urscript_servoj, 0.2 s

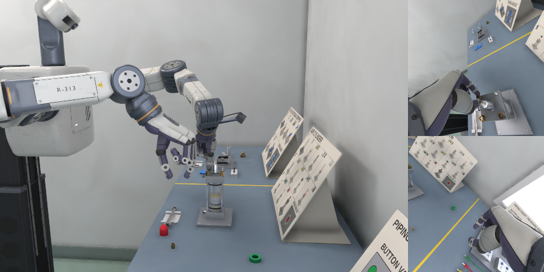R joints 129 83 -122 117 82 -61 26, 500 -370 273, 0 0 -100, 98 17 0, 12, tips 15 28 124, 16 66 126, 7 44 74, -10 40 66, -22 39 60. L joints 99 -2 -112 68 101 -110 170, 536 23 176, 0 0 -100, 24 -97 0, 0, tips 15 -35 124, 16 -56 125, 7 -44 72, -10 -40 64, -21 -39 57. Torso joints 711. Base. Camera 629 -1146 517, -9 98 -20, 100 9 -1
servoj([2.2574, 1.4455, -2.1249, 2.0381, 1.4327, -1.0610, 0.4604]) # right
rq_move(223) # right
set_thumb([0.015, 0.028, 0.124]) # right
set_index([0.016, 0.066, 0.126]) # right
set_middle([0.007, 0.044, 0.074]) # right
set_ring([-0.010, 0.040, 0.066]) # right
set_little([-0.022, 0.039, 0.060]) # right
servoj([1.7306, -0.0425, -1.9539, 1.1911, 1.7684, -1.9158, 2.9698]) # left
rq_move(255) # left
set_thumb([0.015, -0.035, 0.124]) # left
set_index([0.016, -0.056, 0.125]) # left
set_middle([0.007, -0.044, 0.072]) # left
set_ring([-0.010, -0.040, 0.064]) # left
set_little([-0.021, -0.039, 0.057]) # left
set_torso([0.711])
set_base([0.000, 0.000, 0.0000])

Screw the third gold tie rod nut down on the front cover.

servoj([2.2580, 1.4472, -2.1245, 2.0389, 1.4328, -1.0618, 0.4596]) # right
set_index([0.015, 0.066, 0.126]) # right
set_middle([0.006, 0.043, 0.073]) # right
set_little([-0.021, 0.039, 0.060]) # right
servoj([1.7656, -0.0012, -1.9589, 1.3630, 1.6165, -1.8445, 2.7576]) # left
rq_move(254) # left
set_thumb([0.016, -0.046, 0.121]) # left
set_index([0.018, -0.044, 0.121]) # left
set_middle([0.007, -0.044, 0.069]) # left
set_ring([-0.010, -0.040, 0.061]) # left
set_little([-0.021, -0.039, 0.056]) # left
set_base([0.000, 0.000, 0.0001])
